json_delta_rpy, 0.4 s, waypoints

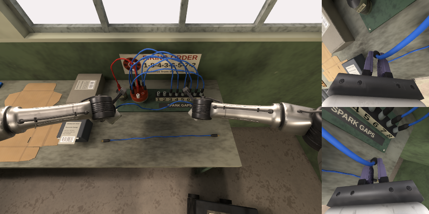R 578 -183 129, 50 -18 -85, 55 -69 47, 14. L 541 225 158, 41 16 -90, -60 -69 -40, 14. Base. Head 0 58. Camera 229 0 709, 53 0 -85, 0 -100 0

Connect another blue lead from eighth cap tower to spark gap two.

{"right": {"position": {"x": 54.6, "y": 95.4, "z": 3.5}, "rotation": {"roll": 20.9, "pitch": 2.6, "yaw": -13.0}, "grip": 0.00}, "left": {"position": {"x": 69.6, "y": -73.1, "z": 5.6}, "rotation": {"roll": -20.5, "pitch": -0.8, "yaw": 15.4}, "grip": 0.00}, "base": {"forward": -0.1, "left": 0.1, "turn_left": 0.0}, "head": {"pan": 0.3, "tilt": 0.0}}
